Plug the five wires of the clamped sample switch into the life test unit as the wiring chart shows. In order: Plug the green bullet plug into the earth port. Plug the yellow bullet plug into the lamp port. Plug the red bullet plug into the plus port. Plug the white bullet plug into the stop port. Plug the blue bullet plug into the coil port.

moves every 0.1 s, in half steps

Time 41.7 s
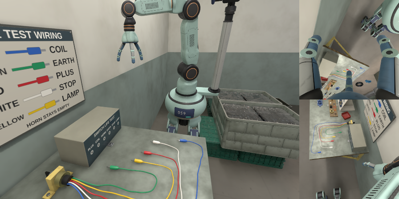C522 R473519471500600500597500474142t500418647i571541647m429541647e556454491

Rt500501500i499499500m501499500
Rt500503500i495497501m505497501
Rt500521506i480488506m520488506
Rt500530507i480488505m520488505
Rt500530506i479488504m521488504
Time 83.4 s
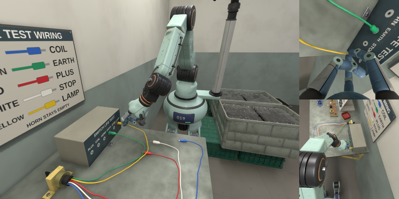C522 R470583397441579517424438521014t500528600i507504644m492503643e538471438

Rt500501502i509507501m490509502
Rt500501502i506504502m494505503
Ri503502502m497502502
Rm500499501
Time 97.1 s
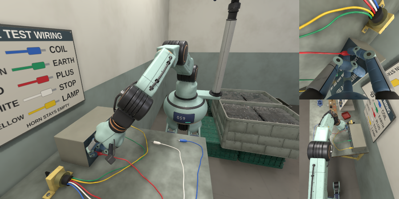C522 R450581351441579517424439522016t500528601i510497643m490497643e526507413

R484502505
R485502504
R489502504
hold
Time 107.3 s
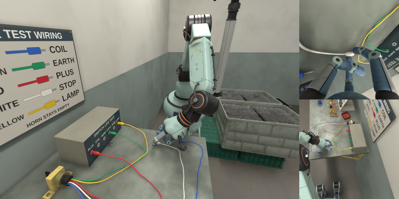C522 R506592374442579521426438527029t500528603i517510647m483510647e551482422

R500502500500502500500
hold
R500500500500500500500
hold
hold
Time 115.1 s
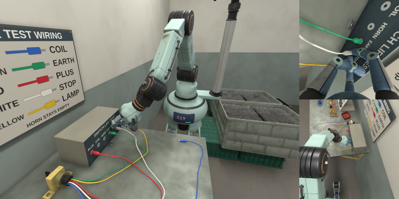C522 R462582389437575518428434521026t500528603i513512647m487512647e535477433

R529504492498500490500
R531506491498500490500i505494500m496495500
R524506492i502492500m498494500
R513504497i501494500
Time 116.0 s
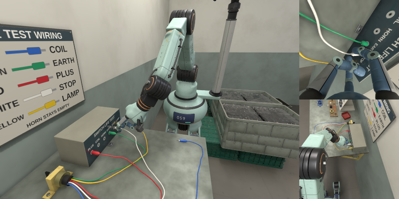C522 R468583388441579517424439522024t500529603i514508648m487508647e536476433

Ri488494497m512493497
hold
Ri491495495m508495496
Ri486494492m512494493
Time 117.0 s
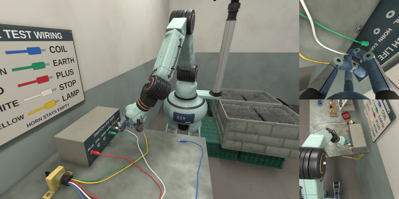C522 R468583388441579517424439522013t500528601i507502645m493501645e536476433

R493500501
R485500504
R479498506t500500502i495501499m505501499
R476498508i492504498m508505499
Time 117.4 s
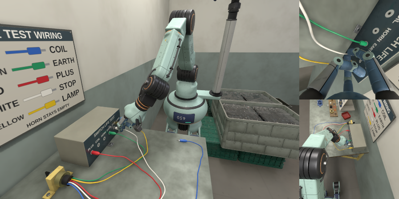C522 R467583388441579517424439522013t500528601i507498644m493497644e536476433

R476498508t500500499i489509498m511510499
R476498508i488510498m511511499
R474498507i488510498
R476502508m509512499
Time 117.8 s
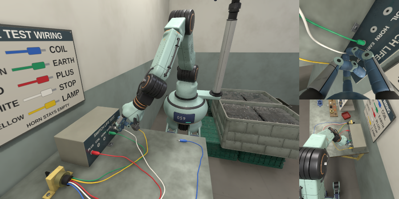C522 R465582388441579517424439522016t500528600i508495644m493494644e535476434

R479506507
R483508507
R491508505t500500502i493513500m507513501
R502508501
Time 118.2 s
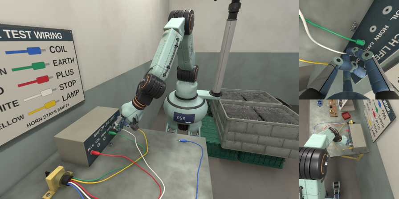C522 R464582388441579516424439522015t500528601i508496644m492496643e535476434

R512508499i492513500m508513501
R517506497i490511499m509512500
R510504498t500500499i485509497m512510498
Rt500499498i481503493m515505495
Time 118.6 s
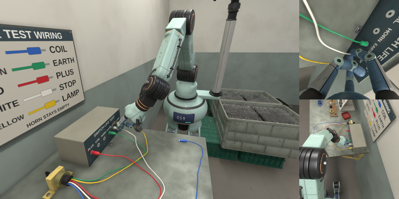C522 R467583388441579517424439522018t500528602i508508647m493508647e536476433

hold
R496500503
Ri503503500m495503501
Rt500501501i509505500m491505500
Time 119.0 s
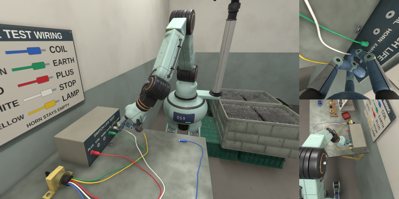C522 R468583388441579517424439522019t500528600i509509648m491509648e536476433

Ri508505499m492505499
Rt500501502i509505500m492504500
Ri503500500m498500500
Ri501497500m499498500
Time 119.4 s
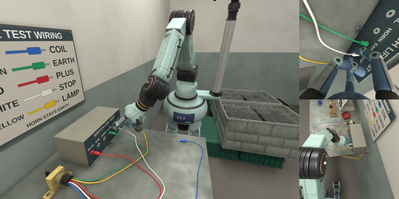C522 R467583388441579517424439522031t500529602i517513648m484513648e536476433

Rm500497499
Ri499497499
hold
hold
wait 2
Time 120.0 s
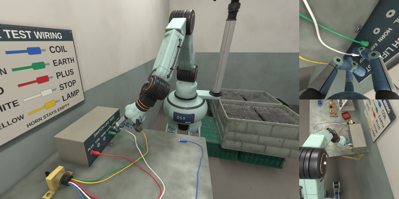C522 R467583388441579517424439522028t500529603i516510647m484510647e536476433

R513484497
R528468494
R554464491
R577468489i501500500
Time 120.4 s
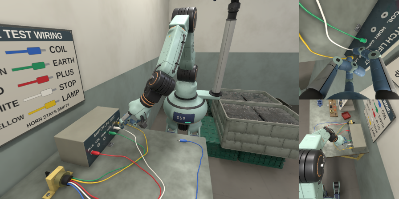C522 R474578387441579517424439522029t500529602i516510647m484510647e540473435

R589478486500498500500
R594488486502496501500
R594494486502496501500
R594498486501494498500
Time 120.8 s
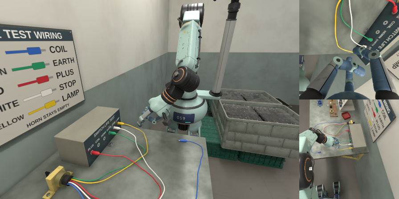C522 R494575384440578516424438520029t500529602i517510647m484510647e548469437

R593504488501494498500
R595506489500494500500
R594510486500494500500
R593514488501494498500
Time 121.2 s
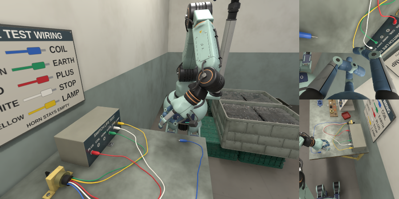C522 R512575381439578513424438516029t500529602i517510647m484510647e556469437

R590520489501494498500
R584526488501496498500
R564530492501498498500
R540532495
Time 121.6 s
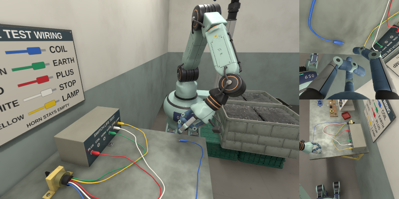C522 R532581378439578511423438513029t500529602i517510647m484510647e562472432

R520524496
R507516499
R503508499
hold
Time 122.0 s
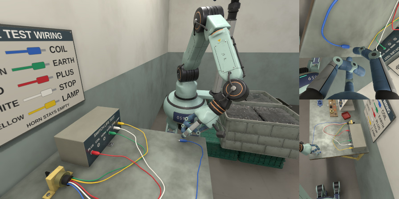C522 R535585377439579511423438513029t500529603i517510647m484510647e564474430

hold
hold
hold
R496510500
R493520501
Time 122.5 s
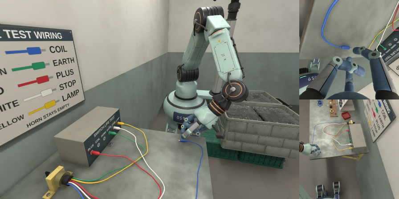C522 R534586377439579511422438513029t500529602i517510647m484510647e563474429

R494524499498500499500
R498524499
R497522501
R497518501
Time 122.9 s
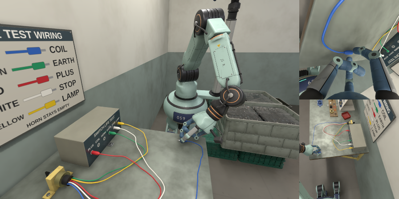C522 R534591377439579510422439513029t500529602i517510647m484510647e563476427

R500510500
R500506500
hold
hold
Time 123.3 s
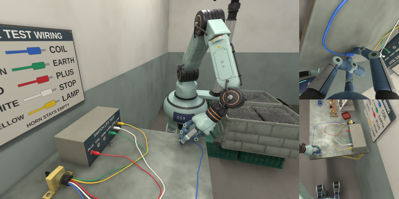C522 R534593377439579510422439513029t500529603i517510647m484510647e563477426

hold
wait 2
Ri486492495m513492495
hold
Ri487492495m513492495
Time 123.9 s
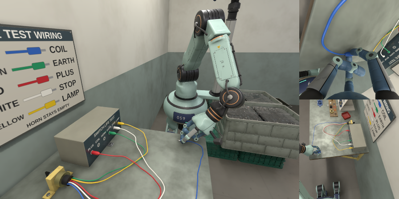C522 R534592377439579510422439513019t500529602i511506645m489506645e563477426

Ri486493493m514493494
Ri485493492m514493493
Rm514494493
Ri486495493
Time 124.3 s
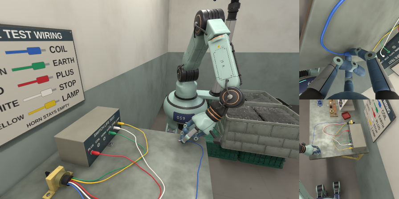C522 R533592377439579510422438513017t500529603i510503645m490504645e563477426

hold
Rt500499499
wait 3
R500496500
R494484499
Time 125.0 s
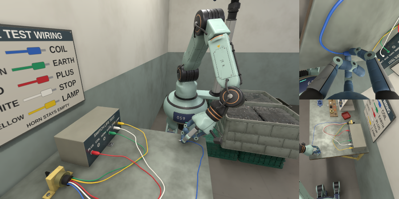C522 R533591377439579510422439513016t500528602i510501645m490501645e563477427

R465464494500502500500
R435452488
R417460484500504500500
R409472482500506500500
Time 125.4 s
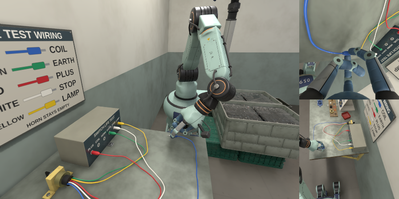C522 R519583375440579512422439515016t500528602i510501645m490501645e558474430

R404484482499506502500
R404490482499504502500
R401494483499504502500
R403496484499506502500
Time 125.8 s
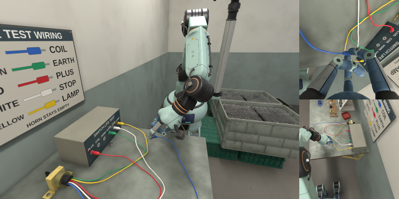C522 R497580371440579514423439519016t500528602i510501645m490501645e550476428

R404498482502506501500
R402500481502506501500
R403502484499504502500
R407502485499502502500
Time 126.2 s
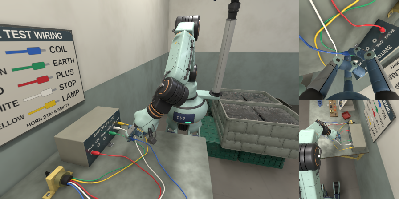C522 R476580368441579517424439522016t500528602i510501645m490501645e540483424

R424502487
R447504490
R465502494
R482500496
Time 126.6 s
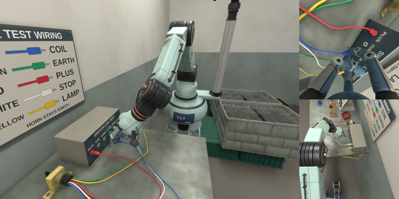C522 R465581366441579518424438522016t500528602i510501645m490501645e534488422

R492500498
hold
hold
hold
Rt500501501i484496490m516496490
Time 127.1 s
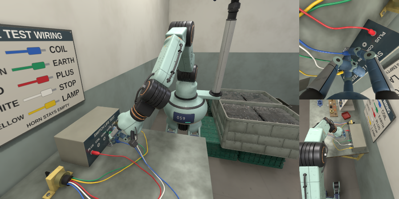C522 R464581366441579517424438522016t500528602i510501645m490501645e534488422

hold
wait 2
Rt500500498
Rt500499498
Ri483499491
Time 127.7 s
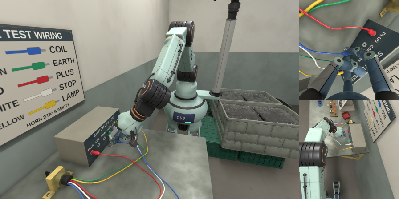C522 R465581366441579517424438522016t500528601i510499644m490499644e534488422

hold
hold
R493500492
R485502481
